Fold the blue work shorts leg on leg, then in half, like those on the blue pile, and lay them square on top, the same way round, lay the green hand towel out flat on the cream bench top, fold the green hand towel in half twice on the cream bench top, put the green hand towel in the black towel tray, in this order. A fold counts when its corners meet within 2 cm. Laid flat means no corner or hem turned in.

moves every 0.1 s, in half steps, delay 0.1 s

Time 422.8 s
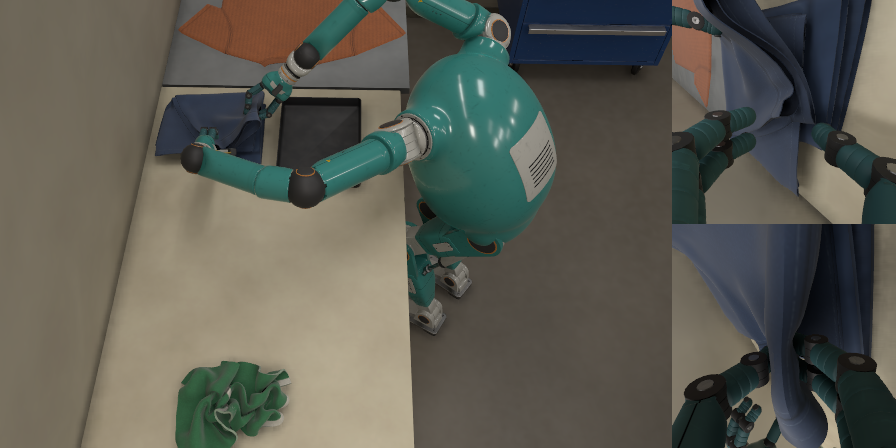C554 R440885623429566473571565473001t500490647i512507648m488509648e539807662 L416882586500567574499574433044t500531646i512470647m488470647e483834513

hold
R500498500
hold
hold
R502500501499502502500
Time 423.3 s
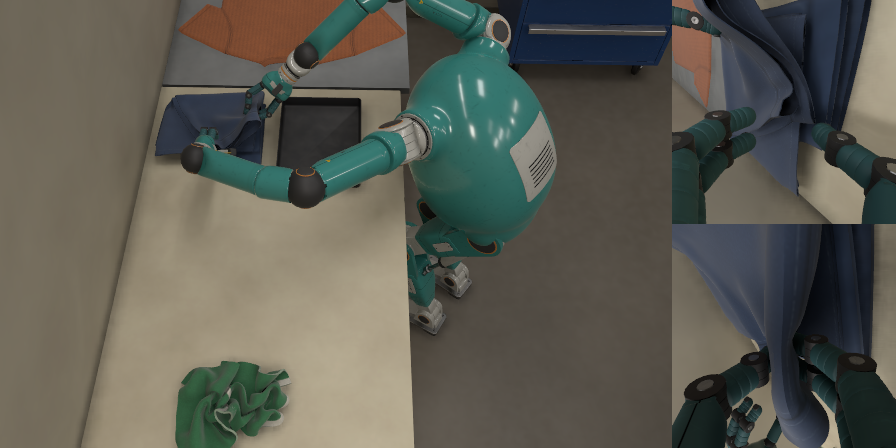C554 R440885623429566473571565473001t500490647i512507648m488509648e539807661 L416882586500567574499574433044t500531646i512470647m488470647e483834512

R502498501498504505500
R503494499494504508500e508490477
R503490503494506513500e507492490
R502488510492510518500e506492496
R501486513491512520500e505492498
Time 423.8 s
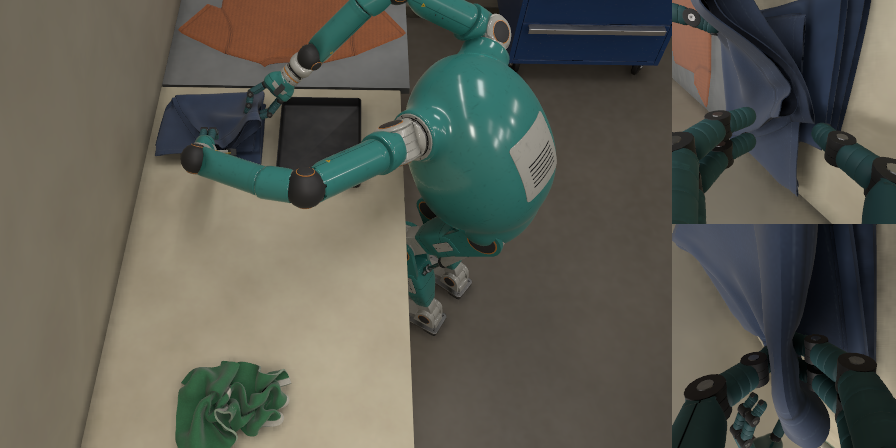C554 R440884623425561473566568469001t500490647i512507648m488509648e541805656 L416882586500567574499574433044t500531646i512470647m488470647e483834512

R501488512491512520500e502496501
R503490508491512520500e500500504
R503488508491512520500e498502510
R503488508490510522500e494506517
R503488508488510521500e492510523
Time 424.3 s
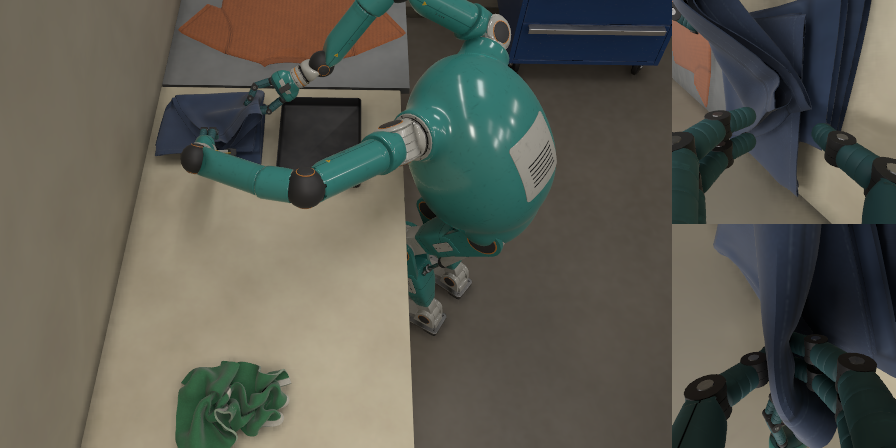C554 R440881626412543478548576456001t500490647i512507648m488509648e541804657 L416882586500567574499574433044t500531646i512470647m488470647e483834512

R501490507489510519500e488516526
R499488506492510518500e489516524
R502490505493510516500e489518519
R503492503493508515500e490516517
R501496503493504510500e491514516
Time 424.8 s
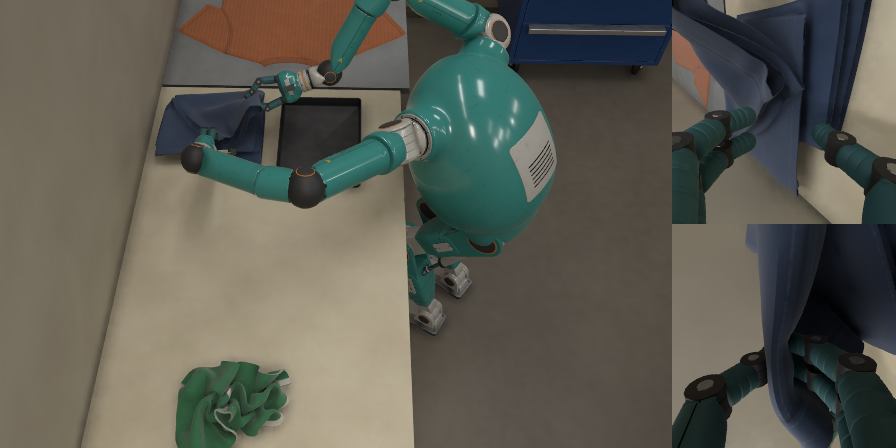C554 R440877628404524484529579445001t500489647i512507648m488509648e539807663 L416882586500567574499574433044t500531646i512470647m488470647e483834513

hold
R500500500499500502500
hold
hold
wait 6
L504502500502498495500t500505500i500495500m500496500
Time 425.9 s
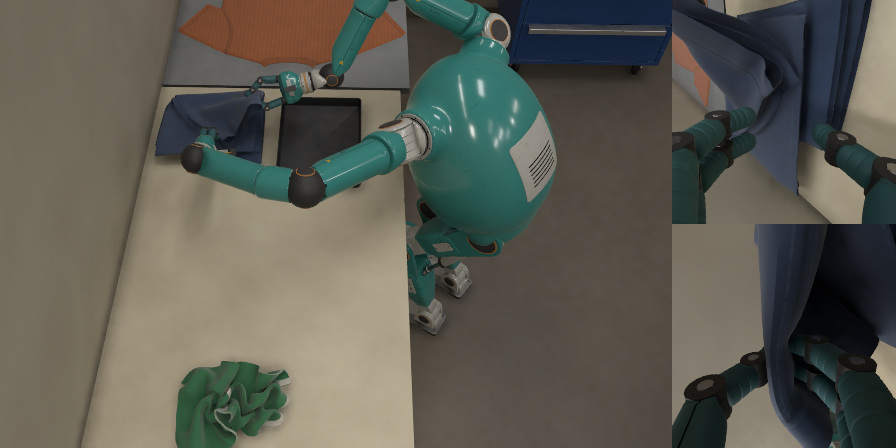C554 R440876629403519485524578443001t500489647i512507648m488509648e538809665 L416882586500567574499574433044t500531646i512470647m488470647e483834512

L508504501505494489500t500507500i500493500m500493500
L512506503507492485500m500494500
L516508503507490479500
L521510503510486474500
L523510504512484473500
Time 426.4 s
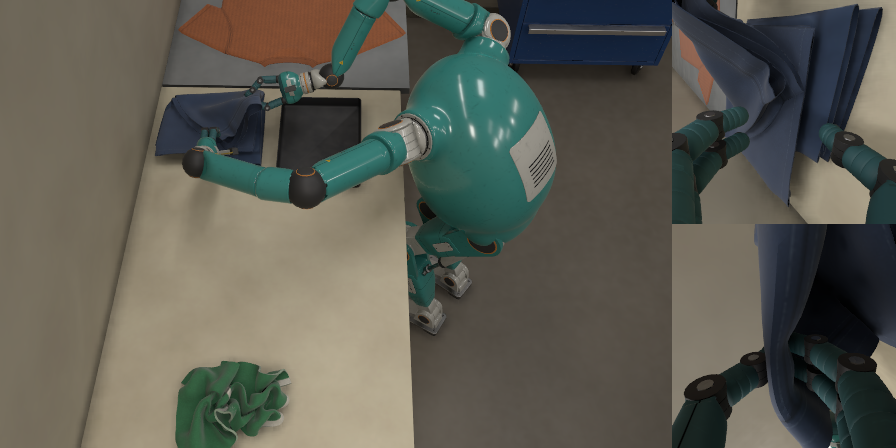C554 R440876629403519485524578443001t500489647i512507648m488509648e538809665 L418883587503563577511577437057t500538646i512464647m488464647e484834512

L523510504513484471500
L524512506511486470500
L524512506513486471500
L524512504513484471500
L521508503510486474500
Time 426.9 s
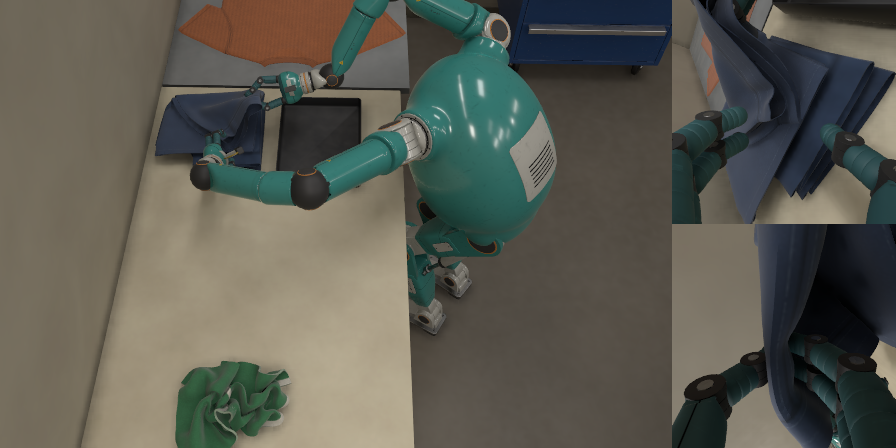C554 R440876629403519485524578443001t500489647i512507648m488509648e538809665 L425886588508552585541576450058t500538646i512463647m488463647e486833511

L518508504508488477500
L514506504507492484500
L510506502506494487500
hold
hold
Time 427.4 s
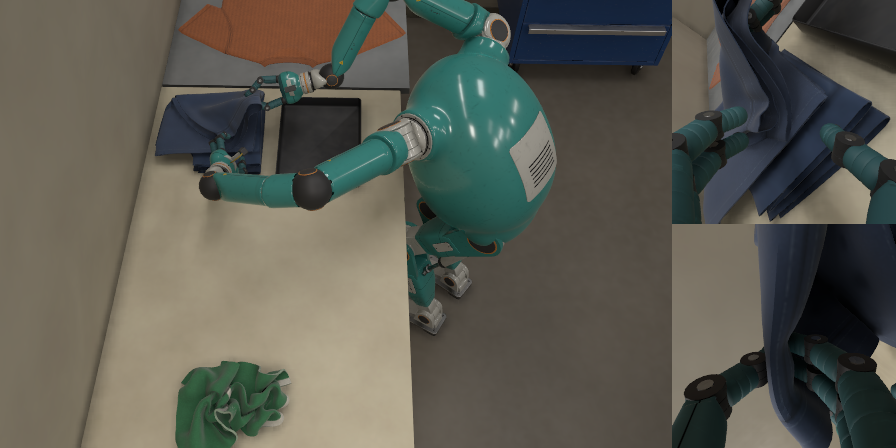C554 R440876629403519485524578443001t500489647i512507648m488509648e538809665 L429888589508544589559570460058t500538646i512463647m488463647e487832510

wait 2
L501500503
L499502506
L500504509
L500504509
L500504511
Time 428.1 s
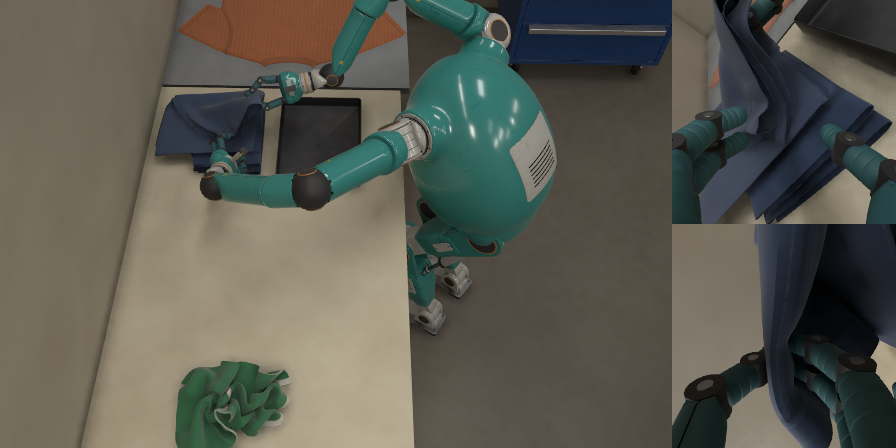C554 R440876629403519485524578443001t500489647i512507648m488509648e538809665 L429889590508543590561569461058t500538646i512463647m488463647e487833510

L500504511
L500504511
L500504511
L500504511
L498502510
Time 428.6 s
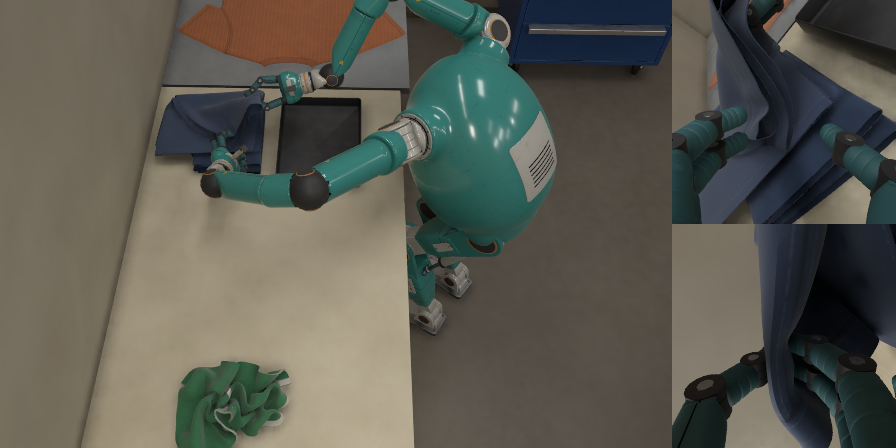C554 R440876629403519485524578443001t500489647i512507648m488509648e538809665 L429890593508543590561569461058t500538646i512463647m488463647e485834511

L498502510
L500504511
L500502511
L500502511
L500502511
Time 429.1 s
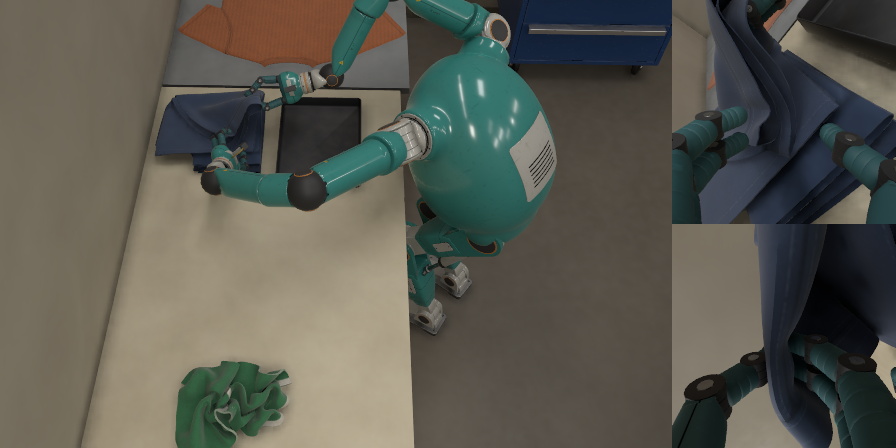C554 R440876629403519485524578443001t500489647i512507648m488509648e538809665 L429891596508543590561569461058t500538646i512463647m488463647e484835511

L500502511
L497502512
L499502513
L500502511
L500502511
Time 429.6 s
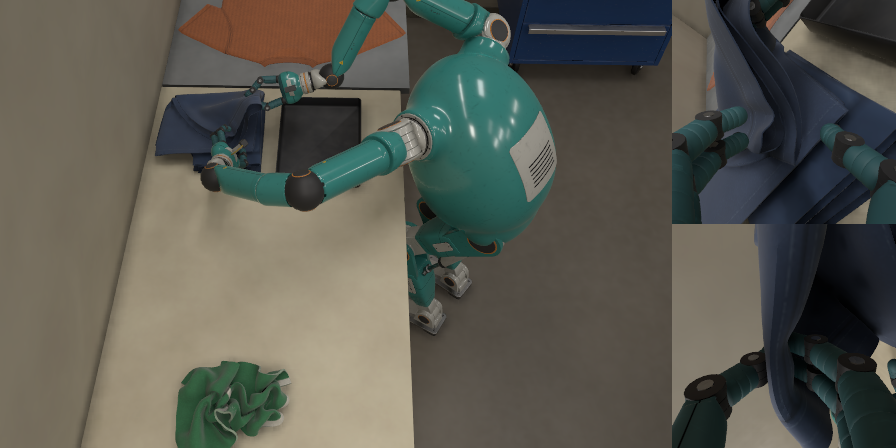C554 R440876629403519485524578443001t500489647i512507648m488509648e538809665 L429891600508543590561569461058t500538646i512463647m488463647e483836512

L498502510
L498500510
L498500510
L499502513
L499502513
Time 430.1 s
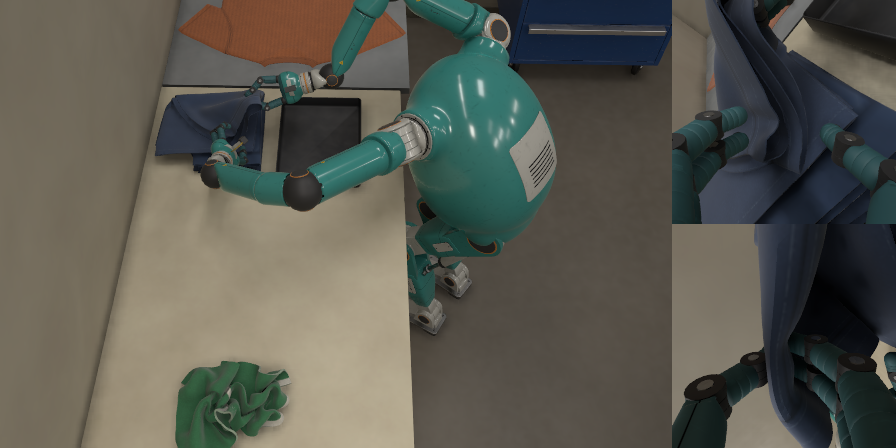C554 R440876629403519485524578443001t500489647i512507648m488509648e538809665 L428892602508543590561569461058t500538646i512463647m488463647e481838513

L500500511
L498500510
L498502510
L498502510
L498500510
